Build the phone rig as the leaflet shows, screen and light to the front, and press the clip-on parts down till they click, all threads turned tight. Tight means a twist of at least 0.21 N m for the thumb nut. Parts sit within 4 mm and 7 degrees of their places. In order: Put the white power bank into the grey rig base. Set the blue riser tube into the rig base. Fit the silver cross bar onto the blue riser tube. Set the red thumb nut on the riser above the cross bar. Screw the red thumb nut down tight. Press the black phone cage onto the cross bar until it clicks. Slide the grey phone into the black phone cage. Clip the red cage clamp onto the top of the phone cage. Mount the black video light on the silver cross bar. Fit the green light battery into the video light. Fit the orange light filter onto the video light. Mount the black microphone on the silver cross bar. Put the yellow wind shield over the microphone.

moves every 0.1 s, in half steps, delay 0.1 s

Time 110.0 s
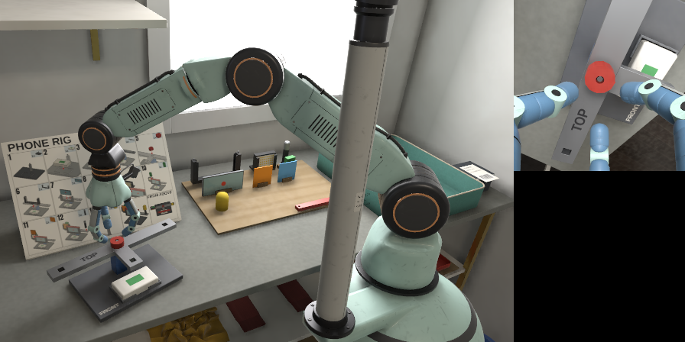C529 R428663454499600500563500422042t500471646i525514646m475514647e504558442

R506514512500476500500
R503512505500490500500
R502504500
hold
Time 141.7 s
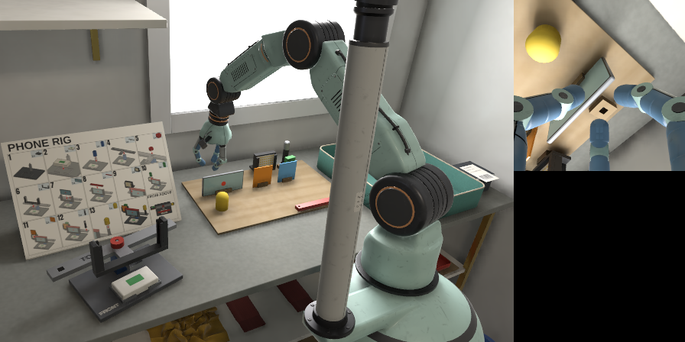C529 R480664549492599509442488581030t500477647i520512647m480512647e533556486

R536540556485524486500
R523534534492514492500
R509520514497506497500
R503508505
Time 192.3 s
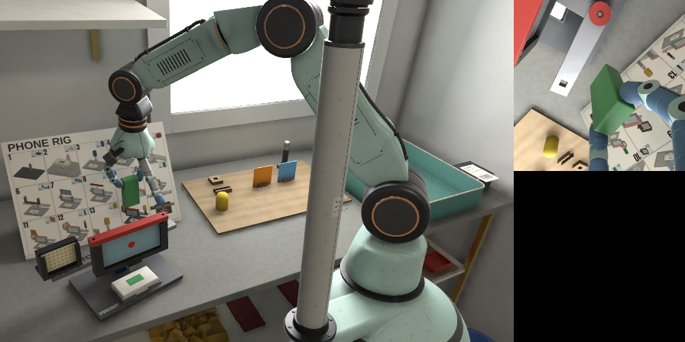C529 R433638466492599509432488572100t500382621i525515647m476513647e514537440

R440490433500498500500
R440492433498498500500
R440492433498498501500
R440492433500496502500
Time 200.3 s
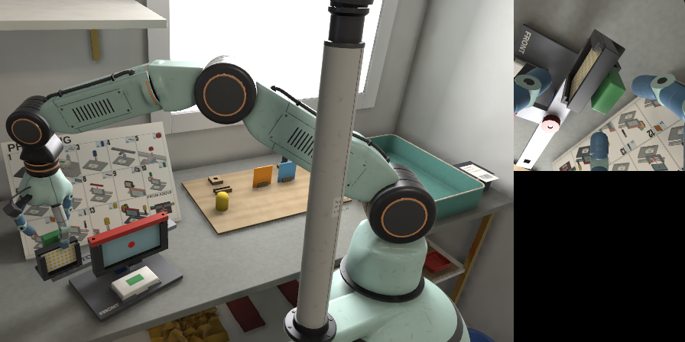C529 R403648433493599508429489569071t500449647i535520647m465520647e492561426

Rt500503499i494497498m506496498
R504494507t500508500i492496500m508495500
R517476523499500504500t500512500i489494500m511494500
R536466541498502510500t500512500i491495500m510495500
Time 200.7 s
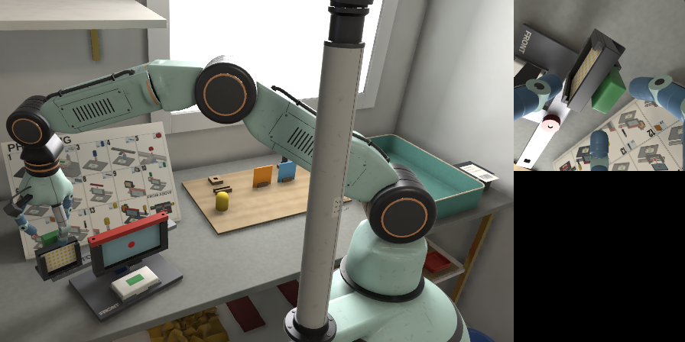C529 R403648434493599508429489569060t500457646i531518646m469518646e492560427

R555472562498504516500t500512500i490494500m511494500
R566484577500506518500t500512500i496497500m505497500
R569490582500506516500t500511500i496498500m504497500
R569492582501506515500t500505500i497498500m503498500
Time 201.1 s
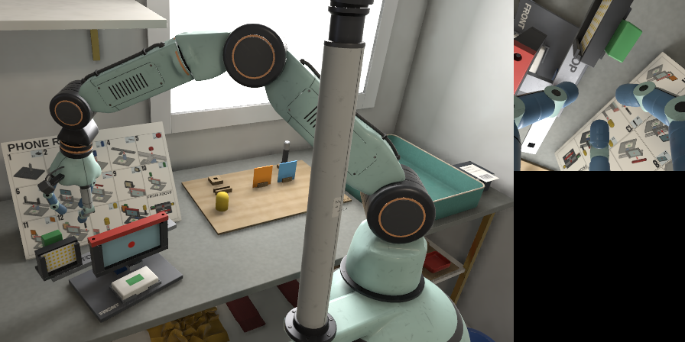C529 R416642448481598508433481572031t500475647i520512647m481511647e508541435

R571494584501504513500t500501499i497499499m503498499
R569496582504504511500t500506497i491495496m510494496
R569498582504506509500t500503499i498499499m503499499
R567498581504506507500t500507498i492495497m508496497
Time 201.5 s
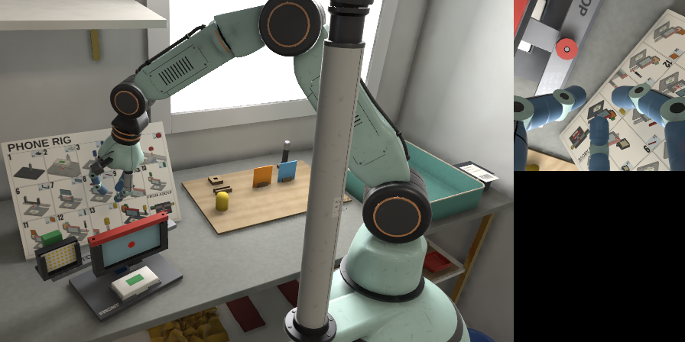C529 R431640466471595510438473574019t500481645i515509645m486508645e522532442

R567500581505506503500t500510496i489493494m511494494
R567502583504506499500t500498502i503502502m495502502
R567504583505506495500
R567506581505506495500
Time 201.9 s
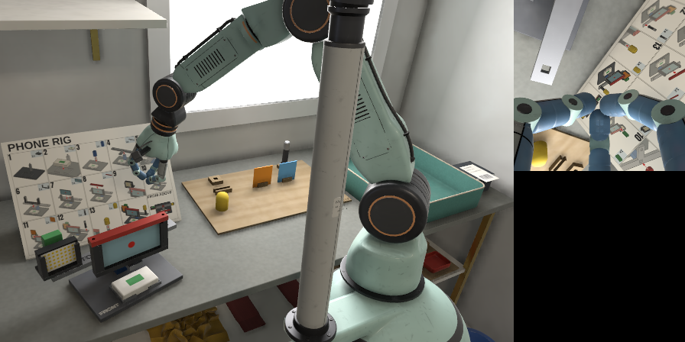C529 R446640485470594515442470575009t500486644i510506643m490505643e530528447

R567510581505506495500
R565512581505506495500
R565512581505506495500
R565514581505506495500
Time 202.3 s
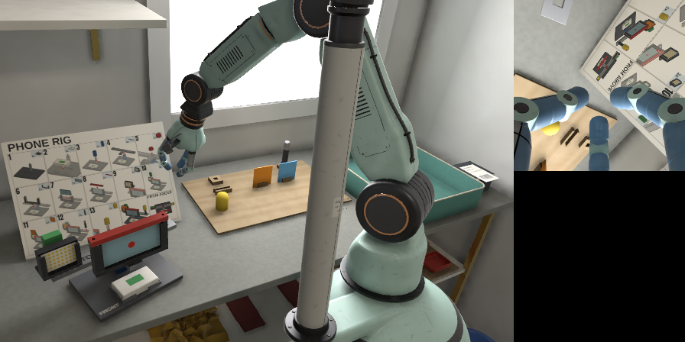C529 R460642501473595519444469577023t500481647i517510646m483509646e534528451

R565518581505506495500
R565520581505506495500
R565522581505506497500
R565524581505506497500
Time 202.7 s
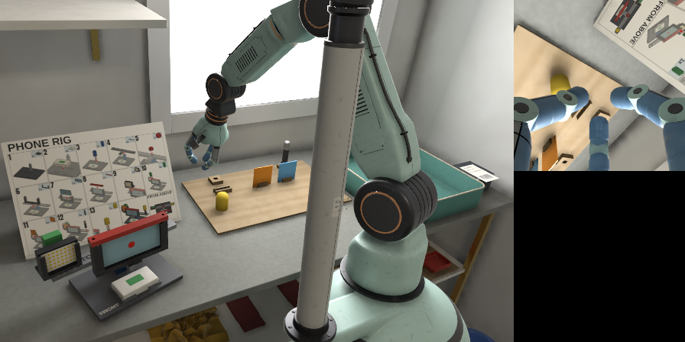C529 R477646521477595523446468578023t500481647i517510646m483509646e538530460

R565524581503506495500
R563526581502506492500
R564528579498506489500
R564528579496506489500
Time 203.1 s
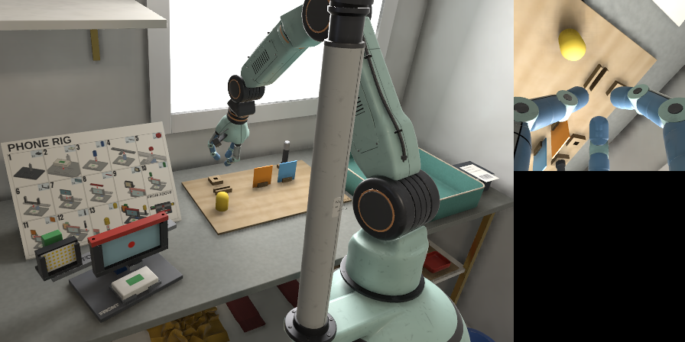C529 R491652538482595525448470580023t500481647i517510646m483509647e540535470

R563530581494506490500
R563532581492506492500
R563532581492506492500
R560532578492506492500
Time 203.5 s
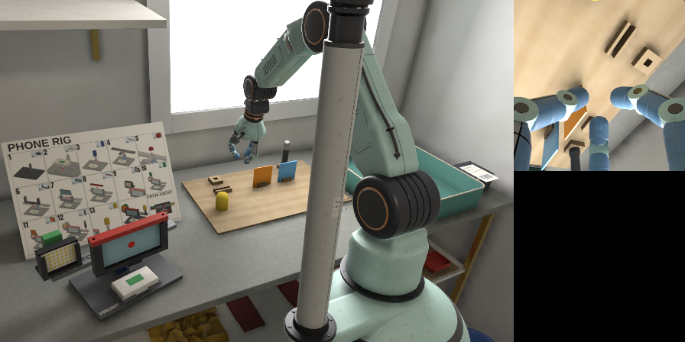C529 R506659556490598519450478584023t500481647i517510646m483509647e543545483

R557534573491506494500
R551536563491506494500
R535532545495504497500
R519526525499502498500
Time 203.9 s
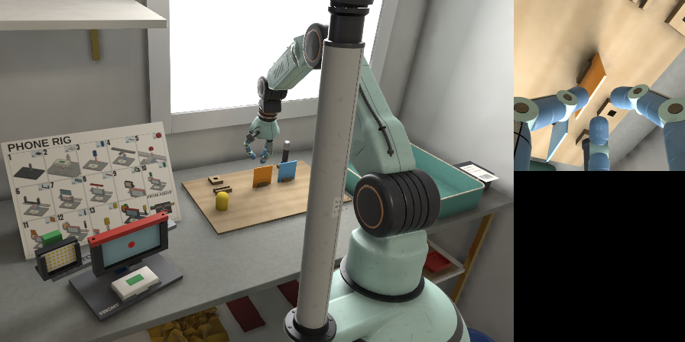C529 R518667570495599512453487587023t500481647i517510646m483509647e546557494

R508514510
hold
R500500500500500500500
hold
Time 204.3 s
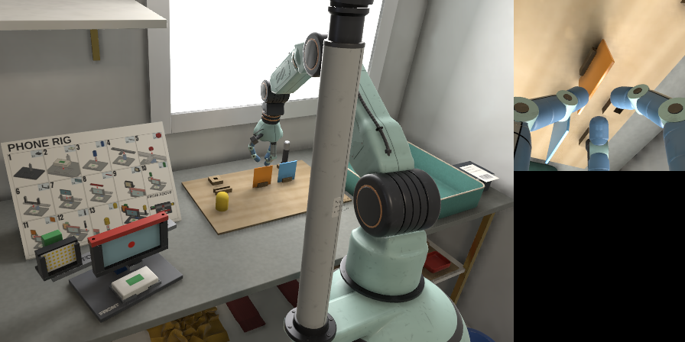C529 R520669572496599512453487587023t500481647i517510646m483509647e546559495

hold
R500518500
R500536500
R500536502
R500526500
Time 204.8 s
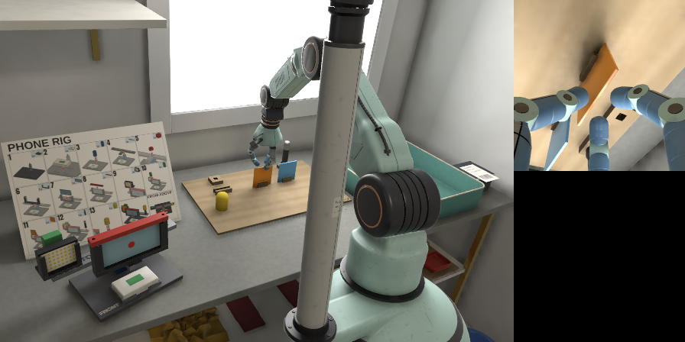C529 R520674572496599512453488588023t500481647i517510646m483509647e546561496

R500514500
hold
R500500500
hold
Rt500506500i496498500m504498500
hold
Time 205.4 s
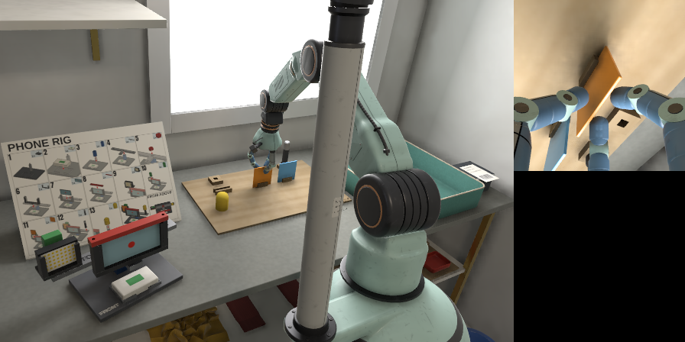C529 R520677572496599512453487587022t500482647i516510646m483509647e545563498

Rt500506500i496497500m505498500
Rt500506500i496497500m505498500
Rt500505500i496497500m504498500
Rt500506500i496498500m504497500
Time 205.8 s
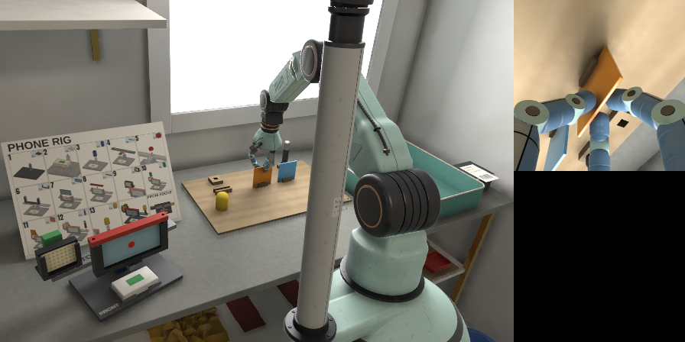C529 R520677572496599512453487587009t500489647i512507647m489507647e545563498

Rt500501500i495497500m505497500
Rt500500499
Ri495496499m506496499
Ri494496499m506496499
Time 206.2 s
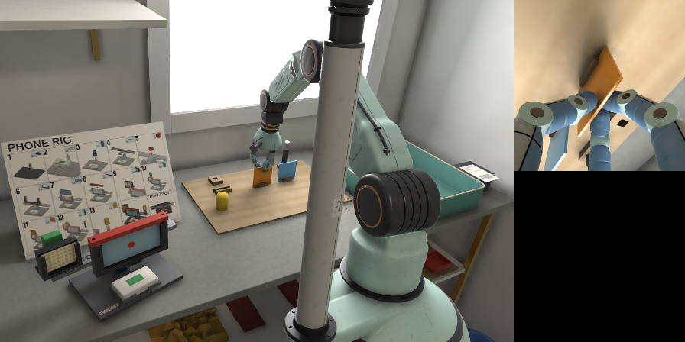C529 R520677572496599512453487587005t500489648i509506648m492506648e545563498

Rt500509496i492495495m508495495
Rt500514493i486492490m514491490
Rt500519490i481489485m519489485
Rt500517491i482489486
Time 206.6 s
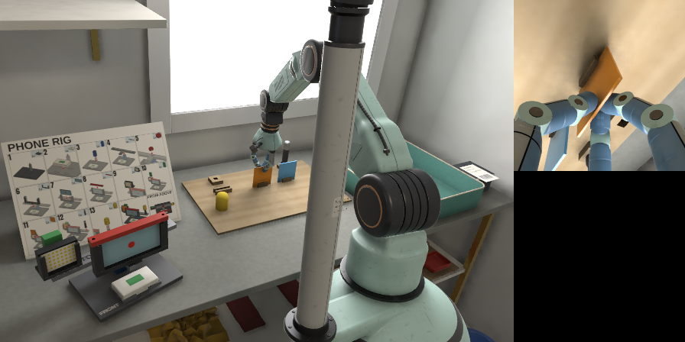C529 R520677572496599512453487587000t500490647i506505646m495504647e545563498

Ri483489487
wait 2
R500484500
R500470500
R500464500
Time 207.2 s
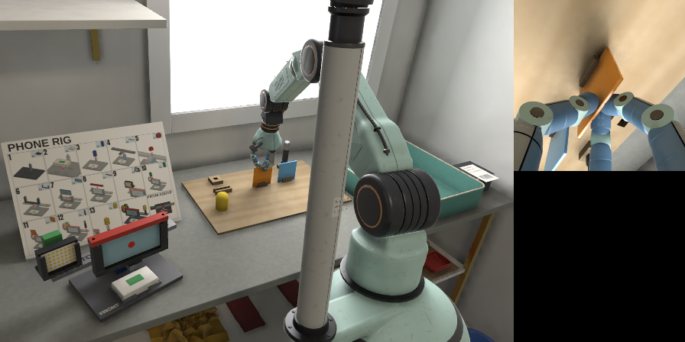C529 R520676572496599512453488587000t500491646i506505646m495505646e545562497

R500470500
R500482500
R500494500
hold
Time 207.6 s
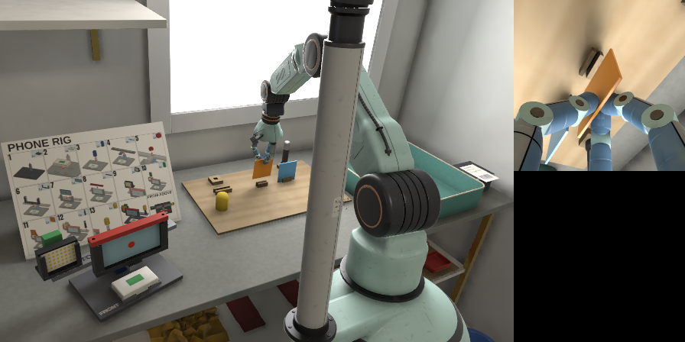C529 R520669572496599512453487587000t500491647i506505646m495505646e546559495

hold
R499466496
R493436486
R477434456500498500500
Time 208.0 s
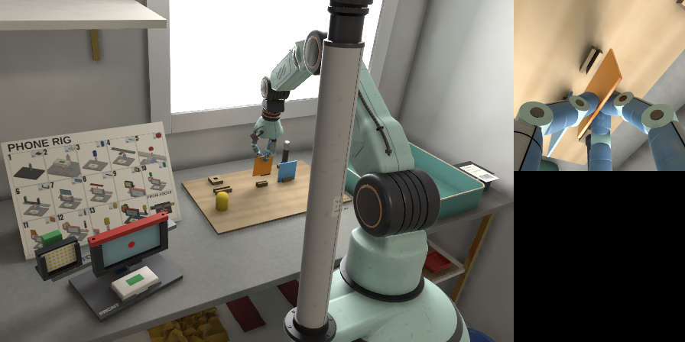C529 R520664572496599512453487587000t500491647i506505646m495505646e546557494

R462452427498496500500
R451466411499494498500
R448478406497494497500
R447484403
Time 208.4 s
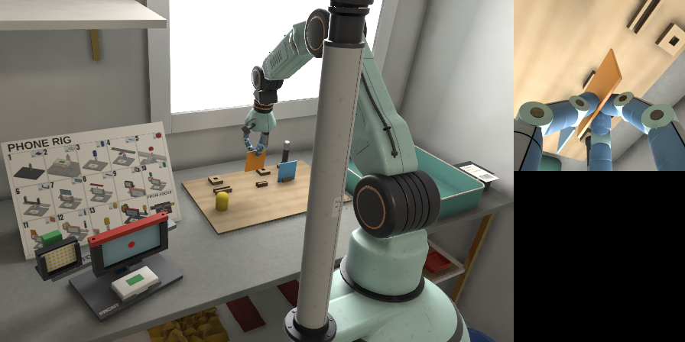C529 R509654553496599511450488586000t500491647i506505646m495505646e543542481

R446486405498496500500
R445486403498496500500
R444486405498496500500
R442486406496496499500
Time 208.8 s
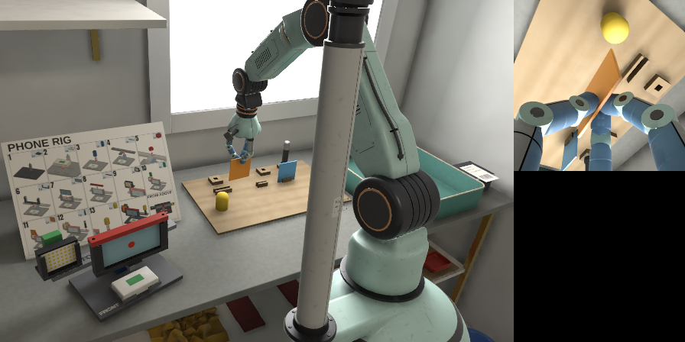C529 R497651532496599511447489584000t500491647i506505646m495505646e539535469

R443486409496496499500
R443486411498496500500
R439486410498496500500
R438486412498496500500
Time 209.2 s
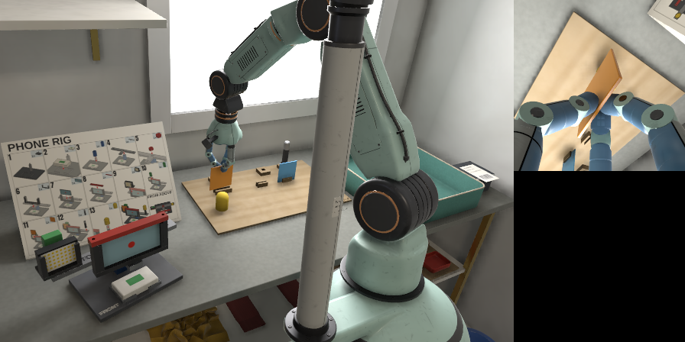C529 R485648515497599510445490583000t500491647i506504646m495505646e537531461

R438486414498496500500
R434486413496496499500
R432486412496494499500
R433486417
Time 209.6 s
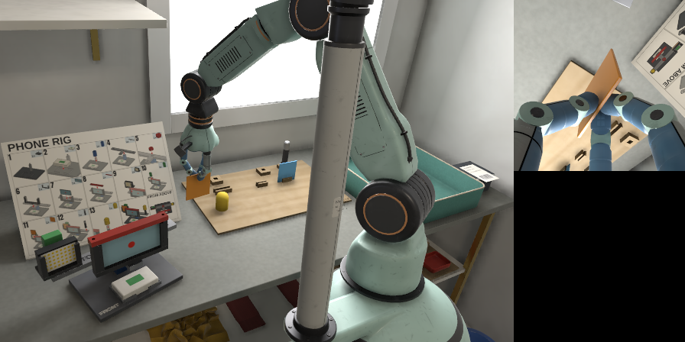C529 R471645495497600508442492581000t500491647i506504646m495505646e532530453

R431486418498496500500
R429486418498496500500
R426486419498496500500
R426486421498496500500
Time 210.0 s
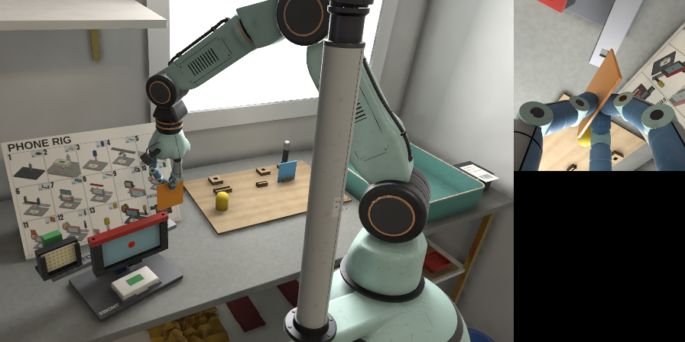C529 R453641475498600508439493579000t500491647i506504646m495505646e523531445

R426486421498496500500
R422484422498494500500
R423486425
R423486425498496501500
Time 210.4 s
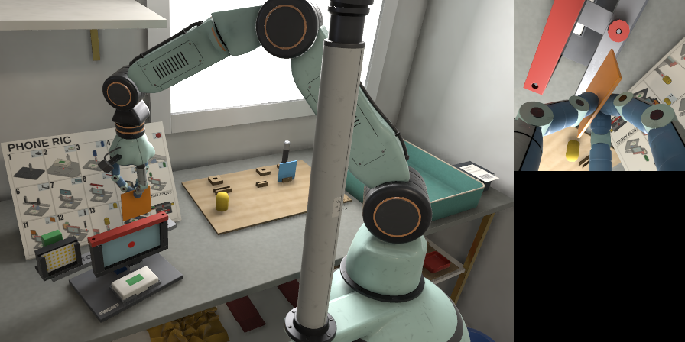C529 R435638458499600507437494577000t500491647i506504646m495505646e514537438

R421486424498496501500
R421486426498496500500
R419488426498494500500
R422492430498494500500
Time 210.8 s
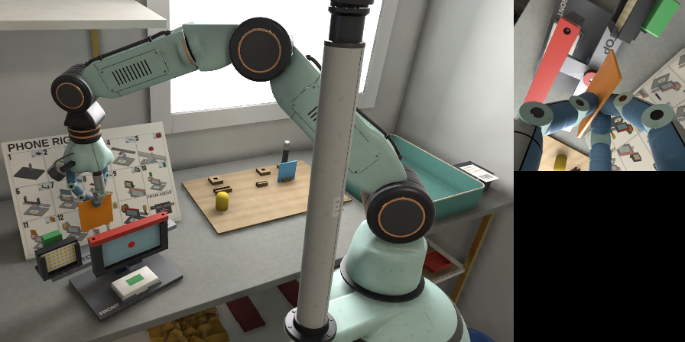C529 R420636443499600506435495575000t500491647i506504646m495505646e505544433

R429498436498496500500
R449512453
R473524475500498502500
R490516491
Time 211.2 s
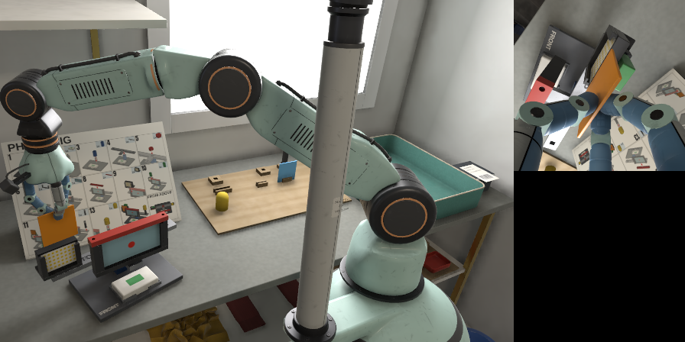C529 R406637431500600505432496574000t500491647i506504646m495505646e493558426

Rm517489487
hold
hold
R495504497501500494500
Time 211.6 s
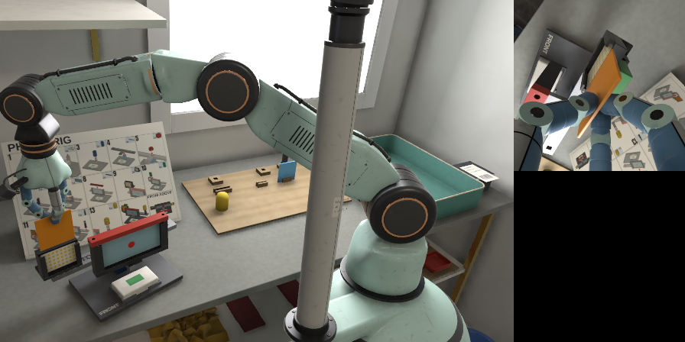C529 R406638431499600505432496573000t500491647i506504646m495505646e492559426

R495508495505500489500
R497510497504500491500
R498508500
R500508502
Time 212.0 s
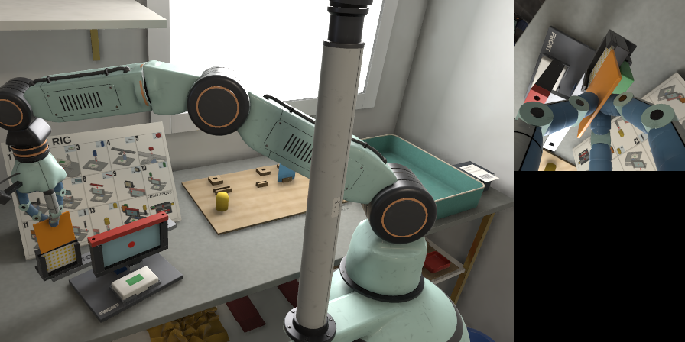C529 R405640430505600507432498573000t500491647i506504646m495505646e489565425

R498506501
R498506501
R498506500
R499506498
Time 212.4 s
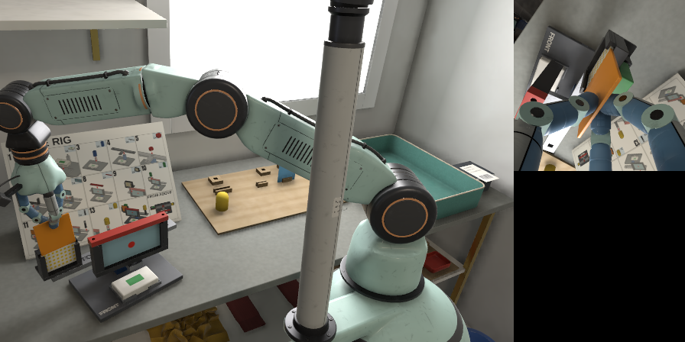C529 R405641430505600507432498573000t500491647i506504646m495505646e488567425

R497504495
R499506498498500501500
R503508503495500503500
R507508506495500505500
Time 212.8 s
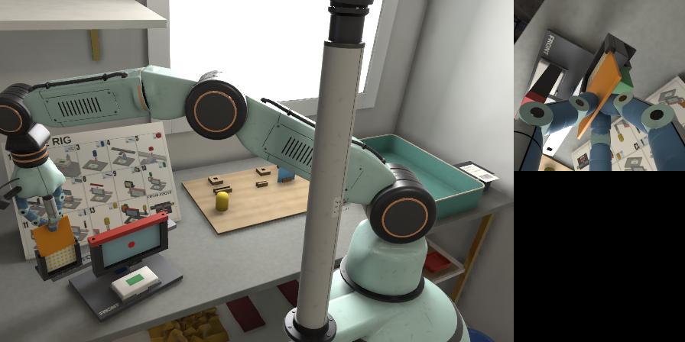C529 R404643430504600506432499573000t500491647i506504646m495505646e488567425

R507508506494500507500
hold
hold
hold
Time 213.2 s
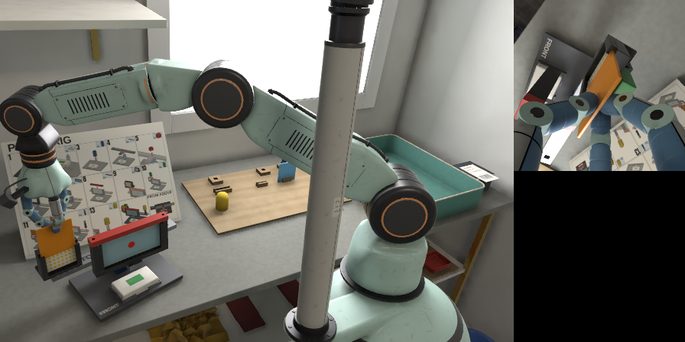C529 R405644431501600503432499573000t500491647i506504646m495505646e490563426

hold
R500514500
R500530500
R500536502
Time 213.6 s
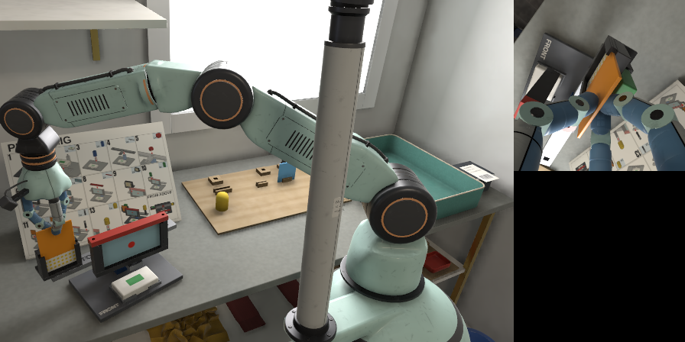C529 R406647431501600503432499573000t500491647i506504646m495505646e490564427

R500536502
R500530500
R500522500
R500516500
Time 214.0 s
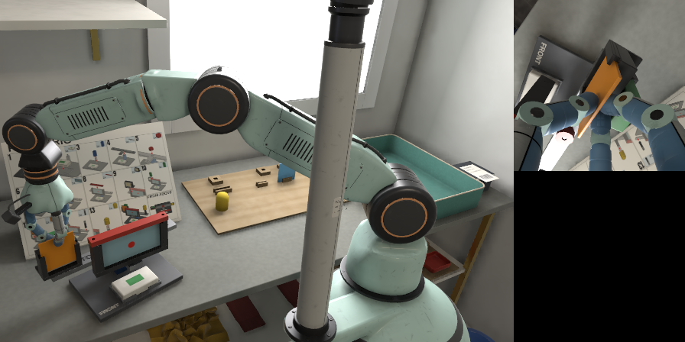C529 R405653431501600503432499573000t500491647i506504646m495504646e489566427

R500512500
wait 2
Rt500512494i487492491m513491491
Rt500504498i495497497m505497497
Rt500499500i501500500m499501500
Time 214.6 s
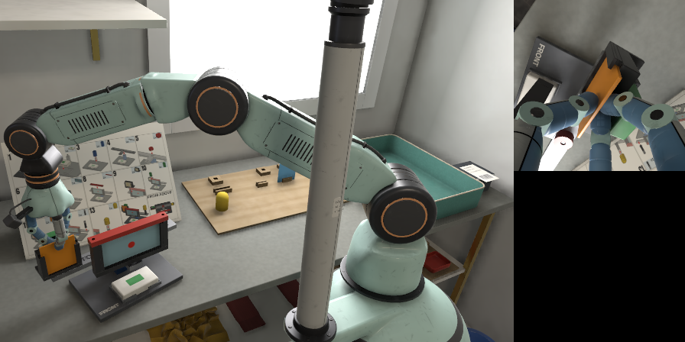C529 R406655431501600503432499573000t500490647i506504646m495504646e489566427

Rt500497500i503502500m497502500
R498502500t500495500i504502500m496502500
Rt500493499i507504500m492504500
Rt500493499i508504501m492504500
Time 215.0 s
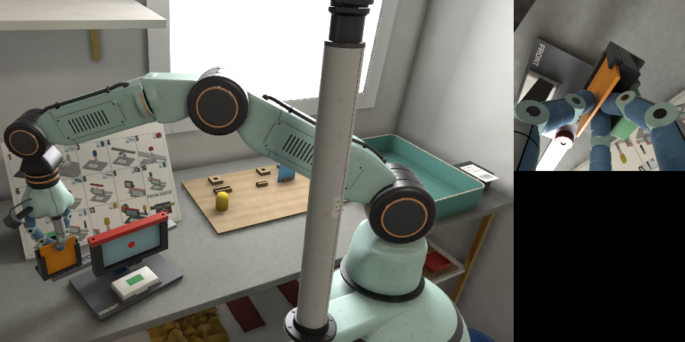C529 R405655431501600503432499573006t500486647i508506646m492506646e489567427

Rt500498499i509504501m492503500
Ri507503501
Ri506503502m498500501
Rt500501501i505502502m500500501
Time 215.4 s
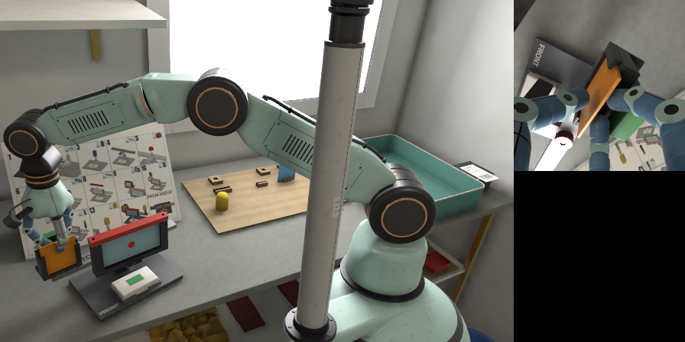C529 R405655431501600503432499573019t500482646i514508645m484509646e489567427

hold
Rm501500500
Rm501500500
R500496500i503502502
R500492500i502502502m502500500
Ri499500501m501500500
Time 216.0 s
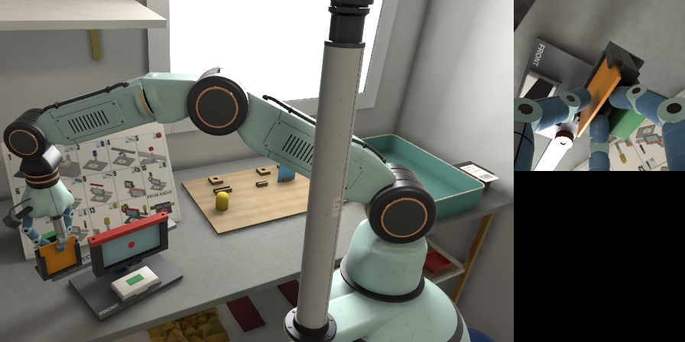C529 R406655431501600503432499573021t500483647i518509647m485509647e489566427

Ri497499499
hold
Ri497499499
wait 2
R509472512501500504500t500490500i508505500m491504500
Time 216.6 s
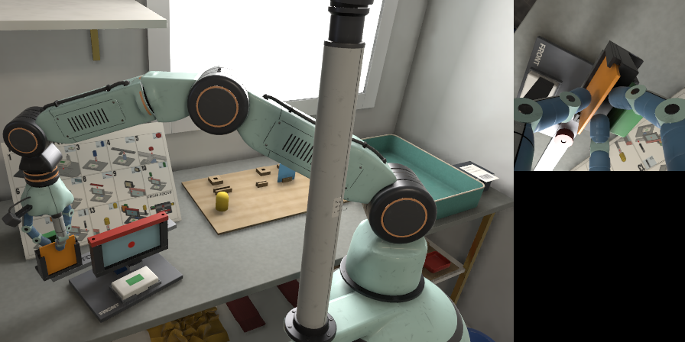C529 R405654431501600503432499573018t500483647i515509647m486509647e489566427

R522448528502500509500i508505500
R548454558505500514500m492504500
R570478586506502520500
R579494601505502522500
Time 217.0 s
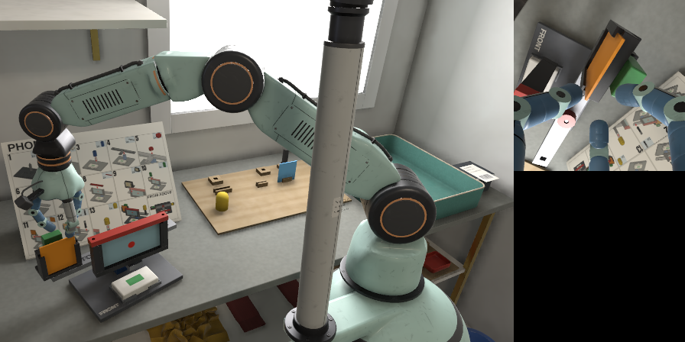C529 R413646440492600506433491573036t500473647i522513647m477513647e501548432

R583502604506502520500
R581508603506500518500
R581508603507500516500
R581508601506502512500
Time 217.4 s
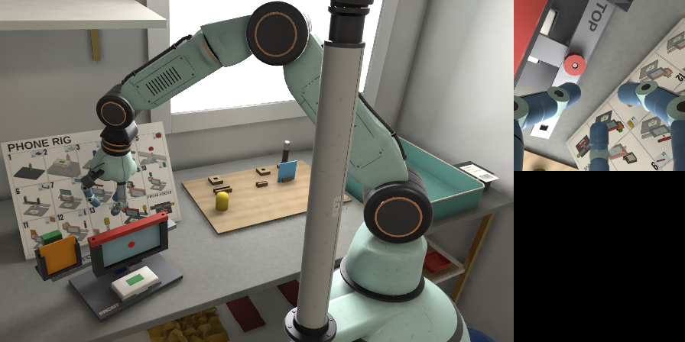C529 R430646463477597510436477573038t500473647i523514647m477513647e517535441

R581508603506502510500
R580508605507502506500
R580508605508502500500
R577506602509502496500
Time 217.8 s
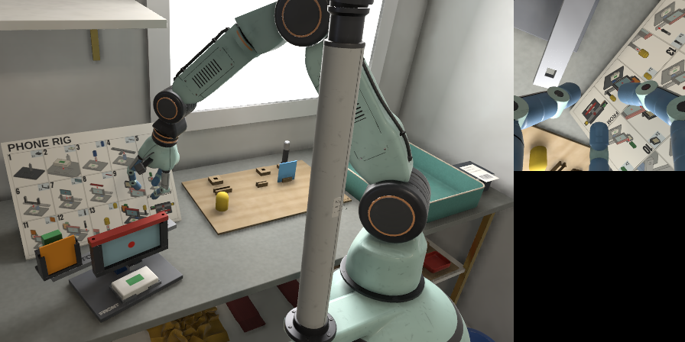C529 R449647486471594515438470573038t500473647i523514647m477513647e528530449

R577506602507504496500
R579508603508504494500
R577508602508504494500
R578506605508504494500
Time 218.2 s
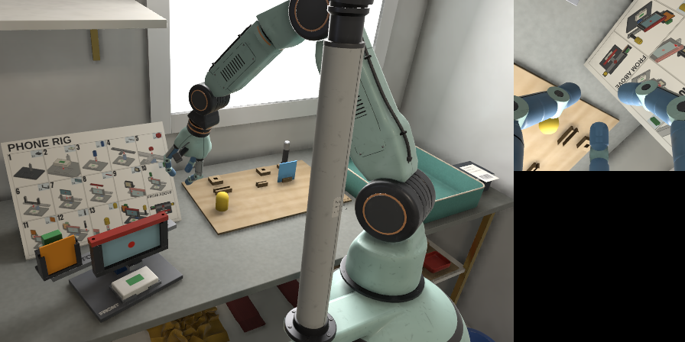C529 R466649508474594520439468572038t500473647i523514647m477513647e534530457

R578506605508502494500
R578508605508502494500
R578508605506504493500
R577506602506504493500
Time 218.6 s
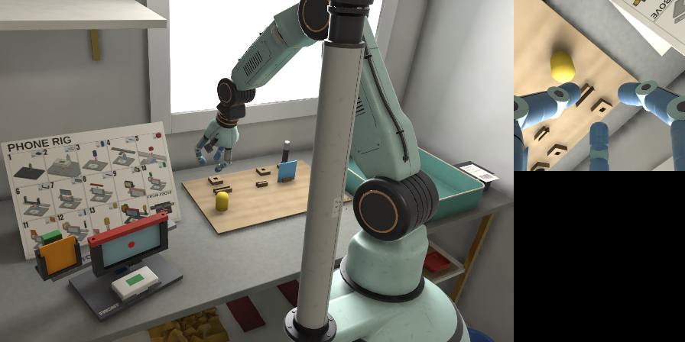C529 R484650532478594525439467572038t500473647i523514647m477513647e539533466

R577506602508504494500
R578506605508504494500
R578506605506502491500
R576506604506502491500
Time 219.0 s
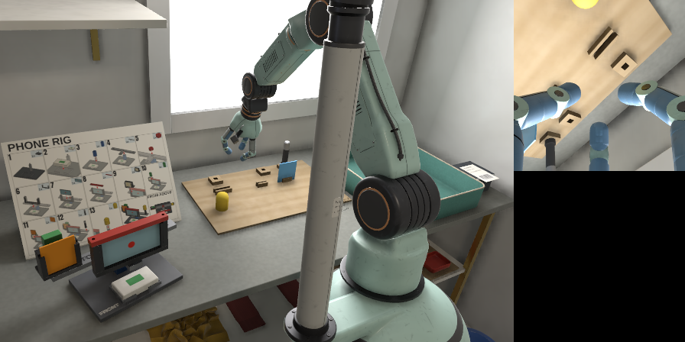C529 R500652551483594529439467572038t500473647i523514647m477513647e543536474

R578506607506504491500
R578506607506504491500
R576506604506504493500
R576506604505502495500
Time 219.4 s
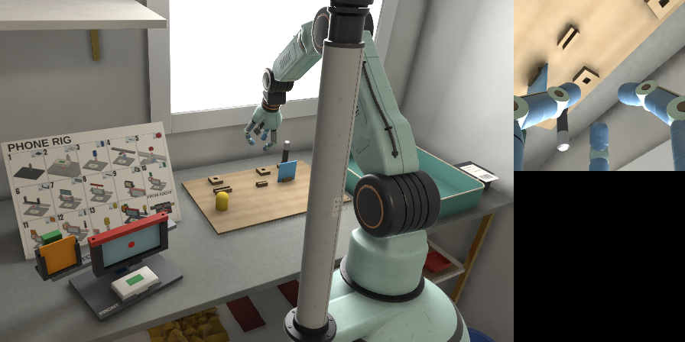C529 R520653577490594533438469572038t500473647i523514647m477513647e550548488

R577508602505502497500
R570510594507502497500
R561510582508502500500
R544514559508502502500
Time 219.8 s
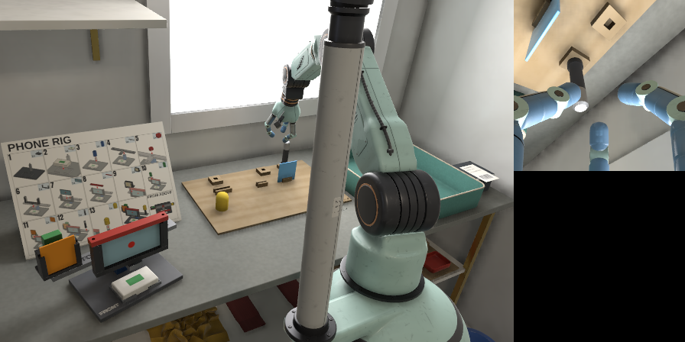C529 R537655598493593536439467572038t500473647i523514647m477513647e557560499

R526520537
R510514517
hold
hold
